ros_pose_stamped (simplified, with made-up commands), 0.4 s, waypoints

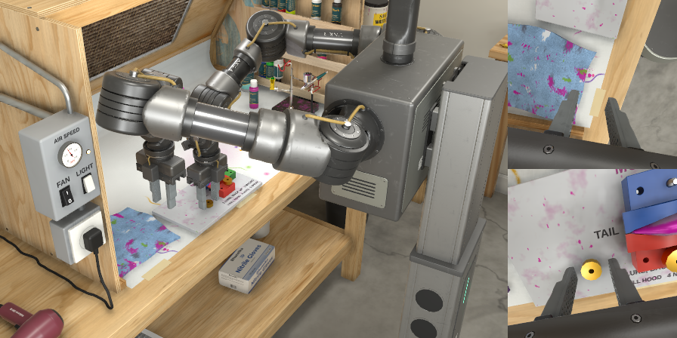R 492 58 33, 0 0 -100, -11 -99 0, 41. L 492 241 145, 0 0 -100, -99 10 0, 35. Base. Camera -316 1232 1025, 42 -73 -53, -87 -49 -1
right_pose: {position: {x: 0.4919, y: 0.0580, z: 0.0328}, orientation: {x: -0.998, y: 0.055, z: -0.002, w: 0.002}}
right_gripper: {position: 0.0414}
left_pose: {position: {x: 0.4925, y: 0.2405, z: 0.1451}, orientation: {x: 0.669, y: -0.743, z: 0.002, w: 0.000}}
left_gripper: {position: 0.0352}
base: {forward: 0.0000, left: 0.0000, turn_left: 0.000}

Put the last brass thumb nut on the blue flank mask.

right_pose: {position: {x: 0.4923, y: 0.0580, z: 0.0332}, orientation: {x: -0.998, y: 0.055, z: -0.002, w: 0.002}}
right_gripper: {position: 0.0144}
left_pose: {position: {x: 0.4930, y: 0.2402, z: 0.1451}, orientation: {x: 0.669, y: -0.743, z: 0.002, w: 0.001}}
